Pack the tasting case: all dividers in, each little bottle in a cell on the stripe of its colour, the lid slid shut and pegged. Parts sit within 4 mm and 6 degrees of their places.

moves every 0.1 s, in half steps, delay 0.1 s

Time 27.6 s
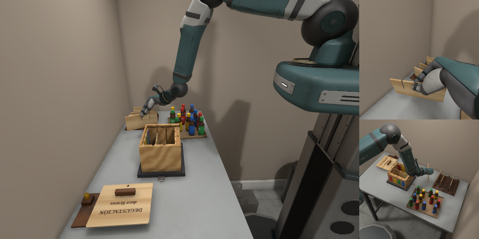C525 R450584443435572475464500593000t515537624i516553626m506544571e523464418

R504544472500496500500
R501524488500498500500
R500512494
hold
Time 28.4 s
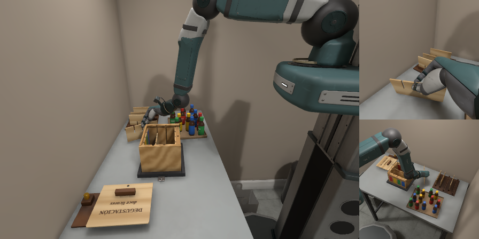C525 R450593438436572473461500592000t515537624i516553626m506544571e519473416

R500508500502496494500
R498512500507490486500
R496508500514482475500
R494498502520472465500t501503499
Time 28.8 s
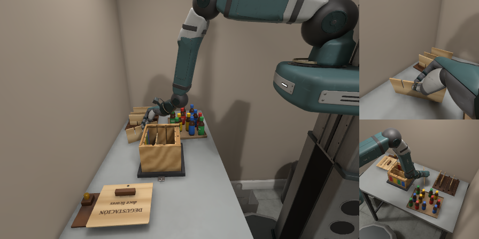C525 R450595438442577473457500590000t515537624i516553626m506544571e519473416

R492494500524464461500
R490494499526460464500
R492496498528456466500
R492496498528454470500
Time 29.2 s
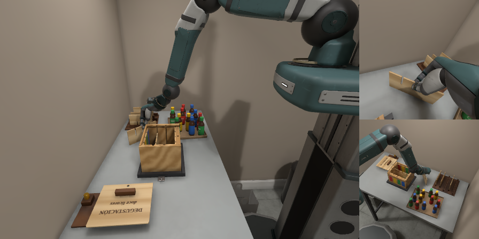C525 R450595438472593477434499575000t515538624i516553626m506544571e520468415

R494496496530452474500
R494498496529452478500
R494498494531450482500
R497498492533450484500
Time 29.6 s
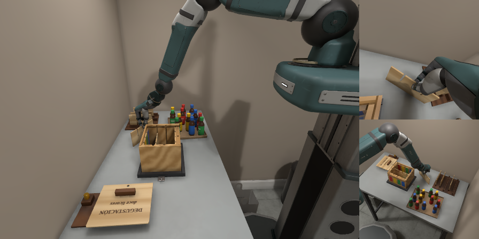C525 R450595438496600493412499548000t515538624i516553626m506544571e520467414

R498500492533450488500
R498500492533454492500
R498500494526462494500
R500498496518474495500
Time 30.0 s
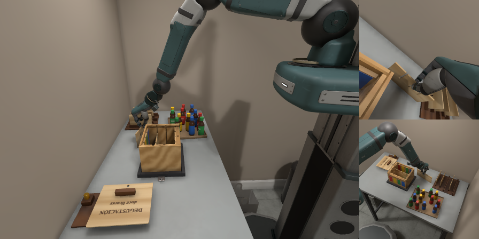C525 R449595437502599514402499518000t515538624i516553626m506544571e519466411

R500492498510486499500
R500480498
R500460500
R500440500
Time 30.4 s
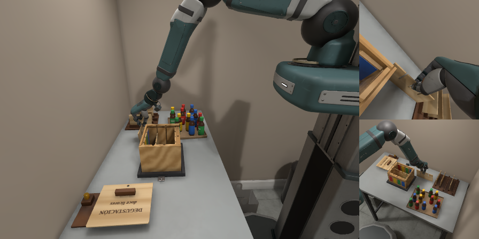C525 R449593437501597524400500506000t515538624i516553626m506544571e519465411

R500416500
R502398498
R506390492
R513392485498500500500
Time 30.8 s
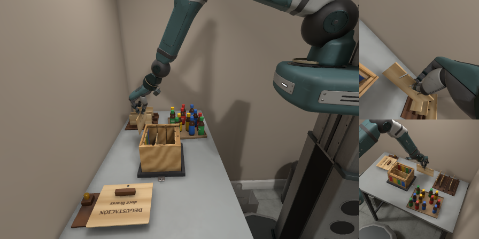C525 R449573436501597524400500506000t515538624i516553626m506544571e525452409

R526406470496500502500
R539424452494502502500
R554452435492502502500
R563476422492500503500
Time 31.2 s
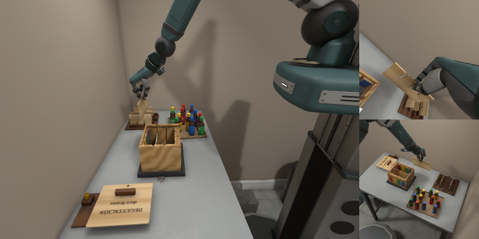C525 R456555428500598521400498507000t515538624i516553626m506544571e535435403

R570498412492500503500
R572512408490498503500
R567520414490498503500
R561524422490498501500
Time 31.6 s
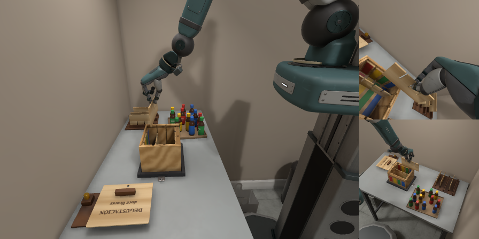C525 R471555410496599515400496506000t515538624i516553626m506544571e542426396

R550522437492496502500
R537518450
R522510467496498500500
R513506481
